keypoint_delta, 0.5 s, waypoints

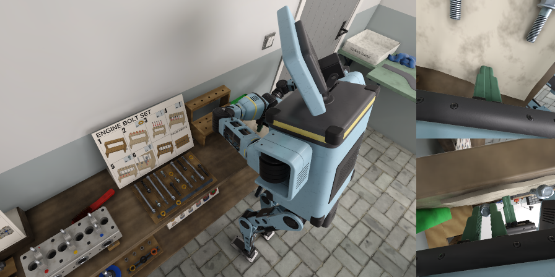R 397 973 1046, -58 42 -69, 76 -2 -65, 16. L 357 986 920, 1 100 1, 76 0 -65, 0. Base. Camera 1002, 5 76 65, 100 -7 0

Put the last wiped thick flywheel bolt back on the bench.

R501509500511499490487500511 L500497500503500497497500503 B500500500
